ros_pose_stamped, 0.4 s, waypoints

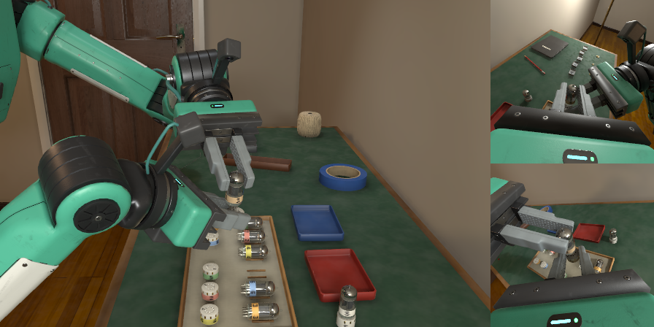R 575 -202 162, 62 63 -46, 62 -76 -20, 24. L 579 -204 213, 30 -84 -46, -94 -35 3, 21. Camera 601 -705 425, -2 93 -36, 100 2 1
right_pose: {position: {x: 0.5749, y: -0.2021, z: 0.1617}, orientation: {x: -0.821, y: -0.238, z: -0.452, w: 0.256}}
right_gripper: {position: 0.0240}
left_pose: {position: {x: 0.5792, y: -0.2043, z: 0.2127}, orientation: {x: 0.707, y: -0.480, z: 0.421, w: 0.305}}
left_gripper: {position: 0.0207}

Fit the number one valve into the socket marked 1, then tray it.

right_pose: {position: {x: 0.5748, y: -0.2022, z: 0.1617}, orientation: {x: -0.821, y: -0.238, z: -0.452, w: 0.256}}
right_gripper: {position: 0.0000}
left_pose: {position: {x: 0.5819, y: -0.2026, z: 0.2031}, orientation: {x: 0.703, y: -0.486, z: 0.417, w: 0.309}}
left_gripper: {position: 0.0003}
